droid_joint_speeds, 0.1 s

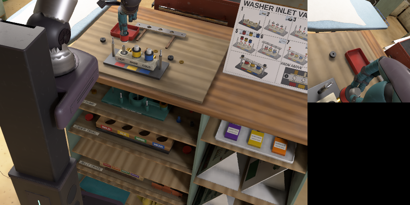R joints 11 42 -5 113 -80 -27 44, 526 -34 1033, 1 0 -100, 89 46 1, 10, tips 15 33 124, 24 57 125, 6 59 125, -10 41 57, -22 41 51. Torso joints 881. Base. Camera -692 -507 1856, 70 20 -68, 29 -96 3

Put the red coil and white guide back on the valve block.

[0.06, 0.02, -0.04, 0.13, 0.19, -0.09, -0.30, 1.00, 0.000, 0.000, 0.000, 0.000, 0.000, 0.000, 0.000, 0.000, 0.000, -0.009, 0.014, -0.014, 0.000, 0.000, 0.000, 0.000, 0.000, 0.000, 0.00]
